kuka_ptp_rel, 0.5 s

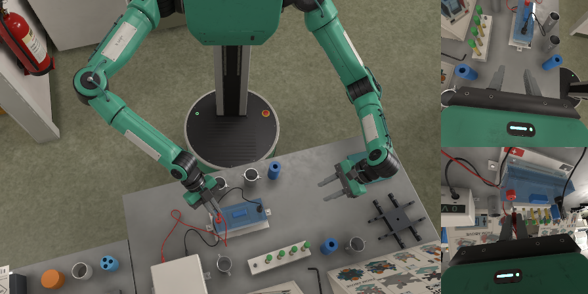R joints 87 30 -108 86 -112 28 -153, 748 -54 142, 52 48 -71, -68 73 0, 9. L joints 41 35 -16 81 81 -92 123, 687 302 187, 18 -67 -72, -97 -26 0, 40. Torso joints 758. Camera 1096 -9 1361, -44 -2 -90, -1 100 -2

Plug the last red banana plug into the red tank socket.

R: PTP_REL {A1 -0.50, A2 -0.05, A3 -0.09, A4 -0.42, A5 -0.25, A6 -0.99, A7 -0.78}
R: GRIP(0.0)
